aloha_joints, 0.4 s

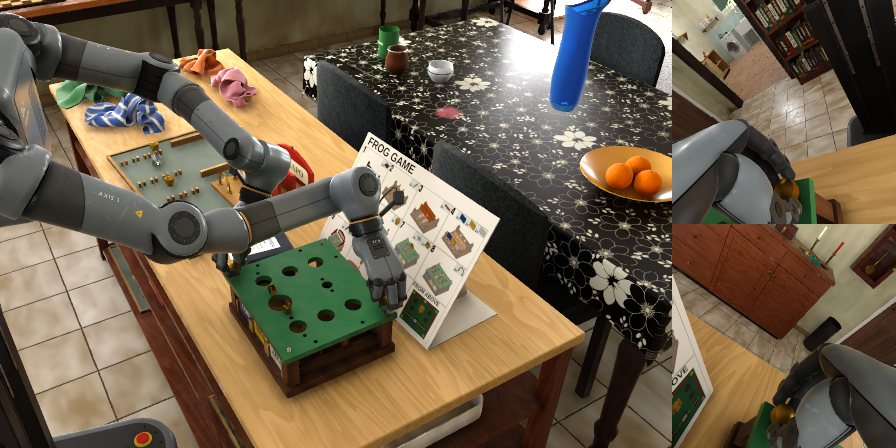R joints 50 12 -33 44 2 -95 109, 687 -243 134, 0 0 -100, 12 -99 0, 17, tips 16 30 123, 25 63 124, 6 65 124, -14 43 56. L joints 59 29 -71 91 102 -74 -78, 430 -51 133, 0 -1 -100, 79 61 0, 17, tips 17 -30 123, 25 -64 124, 6 -64 124, -14 -43 56. Torso joints 768. Base. Camera 327 -1125 983, 23 78 -58, 96 -29 -1
[1.033, 0.510, -1.233, 1.586, 1.772, -1.295, -1.365, 0.18, 0.017, -0.030, 0.123, 0.025, -0.064, 0.124, 0.006, -0.064, 0.124, -0.014, -0.043, 0.056, 0.878, 0.204, -0.578, 0.764, 0.042, -1.664, 1.900, 0.18, 0.016, 0.030, 0.123, 0.025, 0.063, 0.124, 0.006, 0.065, 0.124, -0.014, 0.043, 0.056, 0.768, 0.000, 0.000, 0.000]

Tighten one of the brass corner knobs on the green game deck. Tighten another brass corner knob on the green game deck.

[1.031, 0.516, -1.235, 1.598, 1.760, -1.281, -1.331, 0.04, 0.017, -0.031, 0.123, 0.025, -0.064, 0.124, 0.006, -0.064, 0.124, -0.013, -0.043, 0.056, 0.863, 0.212, -0.580, 0.790, 0.040, -1.663, 1.875, 0.04, 0.016, 0.032, 0.123, 0.025, 0.062, 0.124, 0.006, 0.064, 0.124, -0.013, 0.043, 0.057, 0.768, 0.000, 0.000, 0.000]
